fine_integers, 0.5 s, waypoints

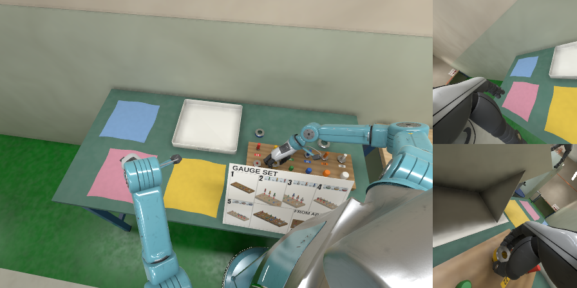R 316 -367 909, 1 -1 -100, 58 81 0, 33, tips 15 25 124, 21 73 125, 4 74 125. L 559 83 1191, 0 0 -100, -100 0 0, 96, tips 15 12 123, 21 -106 124, 4 -106 125. Base. Camera 201 138 1834, 35 -38 -86, -75 -66 -2
31589,-36700,90936,9618,29802,-94,3292,1532,2514,12363,2088,7251,12488,417,7361,12497,55874,8324,119110,22208,-22211,-11,9600,1514,1196,12310,2121,-10564,12425,413,-10618,12530,0,0,0

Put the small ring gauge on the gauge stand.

31572,-36708,89393,9615,29806,-101,1821,1569,3819,12057,2032,6305,12288,404,6889,12367,55879,8335,119110,22208,-22211,-10,9600,1513,1196,12310,2121,-10564,12425,413,-10618,12530,-2,-5,-2
